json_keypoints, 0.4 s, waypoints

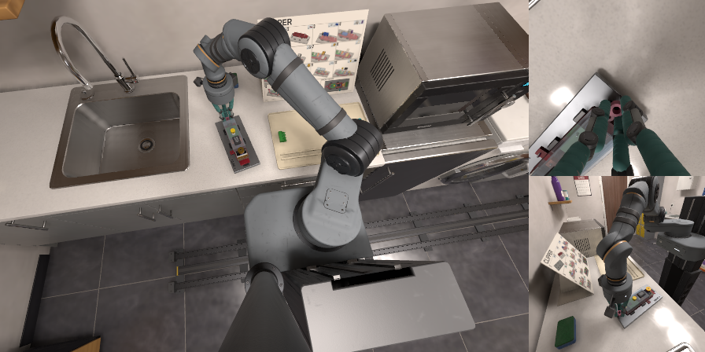R 556 233 38, 0 0 -100, 99 16 0, 18. Base. Camera -5 160 767, 36 -5 -93, -15 -99 0
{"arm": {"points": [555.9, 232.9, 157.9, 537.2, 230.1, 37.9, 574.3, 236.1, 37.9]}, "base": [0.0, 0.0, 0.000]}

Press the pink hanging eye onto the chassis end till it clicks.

{"arm": {"points": [555.8, 232.8, 157.9, 529.7, 229.1, 37.9, 581.7, 237.0, 37.9]}}
